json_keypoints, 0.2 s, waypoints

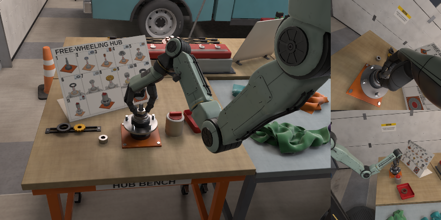R 628 -63 128, -1 0 -100, 61 79 -1, 26, tips 19 34 148, 31 80 150, 8 77 149, -13 48 79. Camera -103 557 774, 58 -59 -56, -68 -73 7
{"arm": {"points": [629.5, -62.4, 248.1, 614.5, -80.7, 128.2, 642.4, -44.7, 127.9], "thumb": [18.9, 33.8, 148.3], "index": [30.6, 79.7, 149.6], "middle": [8.0, 77.2, 149.5], "ring": [-13.3, 48.2, 78.8]}}

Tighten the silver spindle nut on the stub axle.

{"arm": {"points": [627.2, -61.8, 248.8, 615.8, -68.8, 128.8, 639.0, -54.8, 128.8], "thumb": [21.1, 48.0, 144.4], "index": [29.6, 74.4, 148.1], "middle": [8.0, 69.6, 147.0], "ring": [-13.3, 48.2, 74.8]}}
